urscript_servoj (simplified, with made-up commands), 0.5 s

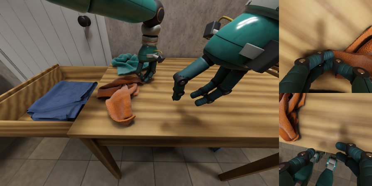R joints 52 43 -42 123 68 -94 149, 368 -76 906, 8 28 -96, 30 -92 -25, 40, tips 0 -29 145, 12 28 146, -12 28 147. L joints 84 11 -72 34 79 -82 -12, 575 40 817, -3 5 -100, -64 77 6, 0, tips 0 8 141, 12 8 142, -12 9 142. Torso joints 484. Base. Head 9 40. Camera 192 13 1050, 76 11 -64, 15 -99 0
right: servoj([0.9128, 0.7562, -0.7382, 2.1526, 1.1884, -1.6439, 2.5923])
right: rq_move(173)
right: set_thumb([0.000, -0.029, 0.145])
right: set_index([0.012, 0.028, 0.146])
right: set_middle([-0.012, 0.028, 0.147])
left: servoj([1.4714, 0.1995, -1.2580, 0.5864, 1.3824, -1.4287, -0.2048])
left: rq_move(255)
left: set_thumb([0.000, 0.008, 0.141])
left: set_index([0.012, 0.008, 0.142])
left: set_middle([-0.012, 0.009, 0.142])
set_torso([0.484])
set_base([0.000, 0.000, 0.0000])
set_head([0.1491, 0.6989])

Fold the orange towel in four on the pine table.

right: servoj([0.8123, 1.0036, -0.5964, 2.2075, 1.3221, -1.5480, 2.1613])
right: rq_move(174)
right: set_middle([-0.012, 0.029, 0.147])
left: servoj([1.4696, 0.1971, -1.2585, 0.5817, 1.3820, -1.4241, -0.2074])
left: set_thumb([0.000, -0.007, 0.134])
left: set_index([0.012, 0.019, 0.135])
left: set_middle([-0.012, 0.019, 0.135])
